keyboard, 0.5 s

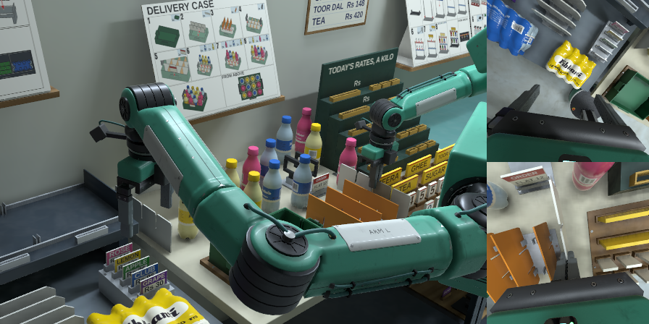R 430 812 1612, 0 100 0, 74 0 67, 2. L -129 592 991, 1 100 0, 46 0 89, 110. Base. Camera 901, 3 43 90, 100 -7 0

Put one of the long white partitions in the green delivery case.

R> r95 x2
